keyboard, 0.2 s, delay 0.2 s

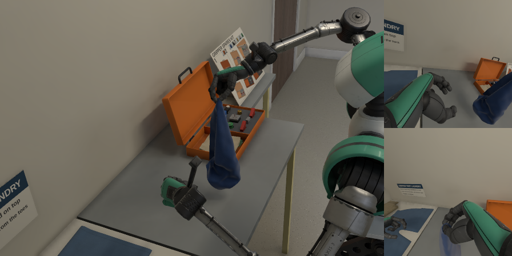R 46 658 1273, -34 71 -62, -91 -8 41, 0, tips 16 43 122, 23 55 124, 6 55 123, -10 43 56, -22 42 51. L -69 802 1015, 36 57 74, 90 0 -43, 36, tips 15 -22 124, 24 -73 125, 6 -73 125, -10 -40 66, -22 -39 60. Base. Camera 1838, -3 51 86, 100 6 0

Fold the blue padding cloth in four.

-
